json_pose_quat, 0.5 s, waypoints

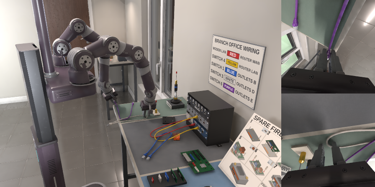R 497 -69 20, 9 41 -91, -97 23 0, 24. L 394 214 33, 45 32 -83, -89 22 -40, 12. Base. Camera -237 -1248 735, 47 80 -38, 86 -51 -2
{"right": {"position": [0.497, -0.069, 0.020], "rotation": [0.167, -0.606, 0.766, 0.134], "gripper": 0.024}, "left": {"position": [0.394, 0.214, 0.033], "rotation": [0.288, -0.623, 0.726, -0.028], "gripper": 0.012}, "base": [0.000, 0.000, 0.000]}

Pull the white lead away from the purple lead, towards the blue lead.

{"right": {"position": [0.498, -0.069, 0.016]}, "left": {"rotation": [0.288, -0.620, 0.729, -0.031], "gripper": 0.000}}
